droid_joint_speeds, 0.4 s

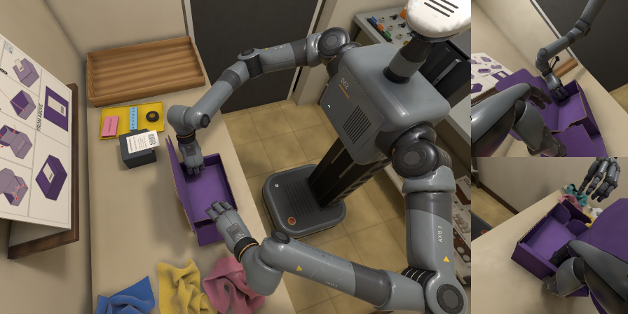R joints 53 39 -48 84 83 -77 -46, 604 -97 36, 0 -18 -98, 0 98 -18, 4, tips 16 39 123, 25 59 124, 6 60 124, -14 60 121. L joints 34 71 -31 107 121 -49 -52, 565 170 140, 14 -37 -92, -27 88 -40, 77, tips 17 1 123, 28 -93 125, 6 -94 125, -17 -94 121. Torso joints 608. Base. Camera 618 345 857, -17 -46 -87, -96 29 4

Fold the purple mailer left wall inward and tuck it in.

[0.00, 0.00, 0.00, 0.00, 0.00, 0.00, 0.00, 1.00, 0.000, 0.000, 0.000, 0.000, 0.000, 0.000, 0.000, 0.000, 0.000, 0.000, 0.000, 0.000, -0.32, 0.51, -0.13, 0.65, -0.50, 1.07, 0.82, 0.19, 0.000, 0.000, 0.000, 0.000, 0.000, 0.000, 0.000, 0.000, 0.000, 0.000, 0.000, 0.000, 0.000, 0.000, 0.000, 0.000]
